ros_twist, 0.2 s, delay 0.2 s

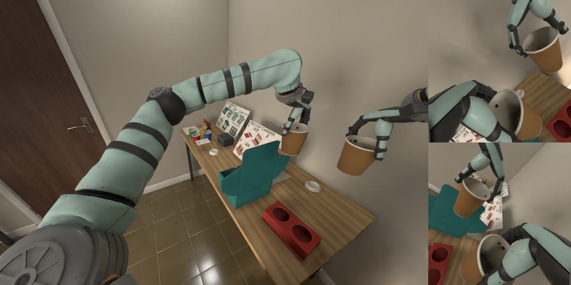R 556 -84 1291, 0 0 -100, 85 53 0, 67, tips 13 -6 105, 17 75 106, 3 74 105. L 570 74 1291, 0 0 -100, -89 45 0, 69, tips 12 6 105, 17 -80 106, 3 -72 106. Base. Head 34 29. Camera 91 50 1492, 70 49 -51, 56 -83 -2

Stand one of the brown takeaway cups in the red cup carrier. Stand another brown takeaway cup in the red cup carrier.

right_twist: {linear: {x: -0.010, y: 0.025, z: -0.232}, angular: {x: -0.01, y: 0.00, z: -0.24}}
right_gripper: {position: 0.052}
right_thumb: {thumb_x: 0.000, thumb_y: 0.000, thumb_z: 0.000}
right_index: {index_x: 0.000, index_y: 0.000, index_z: 0.000}
right_middle: {middle_x: 0.000, middle_y: 0.000, middle_z: 0.000}
left_twist: {linear: {x: 0.018, y: -0.031, z: -0.234}, angular: {x: 0.01, y: 0.01, z: -0.05}}
left_gripper: {position: 0.054}
left_thumb: {thumb_x: 0.000, thumb_y: 0.000, thumb_z: 0.000}
left_index: {index_x: 0.000, index_y: 0.000, index_z: 0.000}
left_middle: {middle_x: 0.000, middle_y: 0.000, middle_z: 0.000}
cmd_vel: {linear: {x: 0.000, y: 0.000}, angular: {z: 0.00}}
head: {pan: 0.00, tilt: 0.00}
